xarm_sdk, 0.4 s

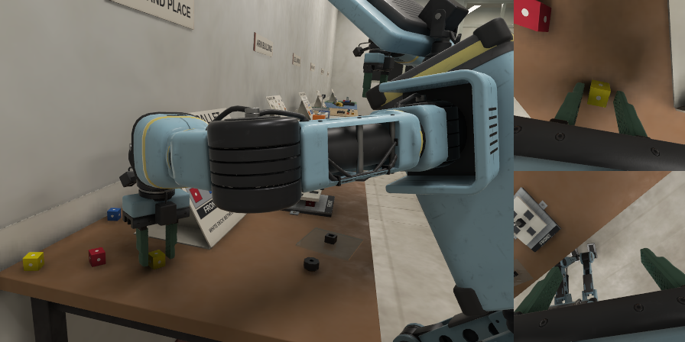R 393 -286 331, 0 0 -100, 0 -100 0, 110. L 448 498 22, 1 1 -100, -15 -99 -1, 43. Base. Camera -92 866 352, 62 -75 -24, -76 -65 5
right.set_servo_cartesian([392.7, -285.8, 331.3, -179.8, 0.0, 0.0])
right.set_gripper_position(850)
left.set_servo_cartesian([447.6, 498.1, 22.3, -179.4, -0.4, -8.7])
left.set_gripper_position(331)
base.move(0.0, 0.0, 0.0)

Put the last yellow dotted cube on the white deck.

right.set_servo_cartesian([392.6, -285.6, 331.1, -179.8, 0.0, 0.0])
left.set_servo_cartesian([448.0, 498.3, 21.7, -179.4, -0.6, -8.6])
left.set_gripper_position(22)
base.move(-0.3, 0.1, 0.0)
